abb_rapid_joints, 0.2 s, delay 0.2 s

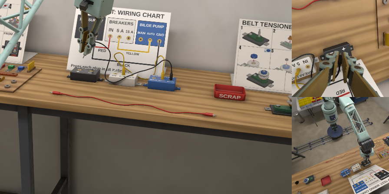R joints -2 64 47 14 58 18, 1158 97 146, 20 20 -96, 36 89 27, 11. Torso joints 170. Camera -377 -323 586, 92 10 -37, 14 -99 7
MoveAbsJ [-1.5,63.9,46.8,13.6,57.8,18.3], vmax, fine, tool0;
g_MoveTo 10.6;
Set_torso [169.9];

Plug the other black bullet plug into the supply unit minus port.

MoveAbsJ [-3.5,61.4,57.7,4.2,39.3,11.3], vmax, fine, tool0;
g_MoveTo 0.0;
